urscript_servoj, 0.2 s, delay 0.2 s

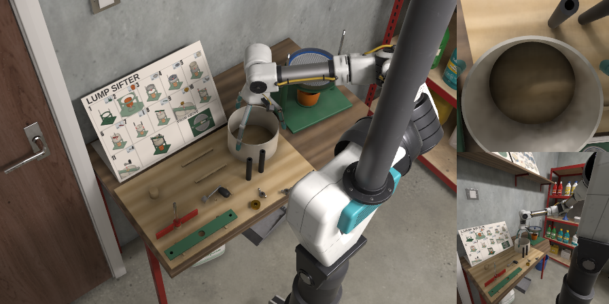R joints 46 50 -69 100 60 -80 -1, 529 -289 97, 0 1 -100, 67 74 0, 175, tips 0 -97 200, 84 48 200, -84 48 200. Torso joints 518. Base. Camera -273 545 1543, 44 -40 -81, -67 -74 0
servoj([0.7966, 0.8728, -1.2103, 1.7429, 1.0552, -1.4000, -0.0139])
rq_move(0)
set_thumb([0.000, -0.097, 0.200])
set_index([0.084, 0.048, 0.200])
set_middle([-0.084, 0.048, 0.200])
set_torso([0.518])
set_base([0.000, 0.000, 0.0000])

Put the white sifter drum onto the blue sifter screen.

servoj([0.7944, 0.8728, -1.2112, 1.7433, 1.0514, -1.3972, -0.0120])
rq_move(8)
set_thumb([0.000, -0.090, 0.200])
set_index([0.080, 0.045, 0.200])
set_middle([-0.078, 0.045, 0.200])
set_base([0.000, 0.000, 0.0001])
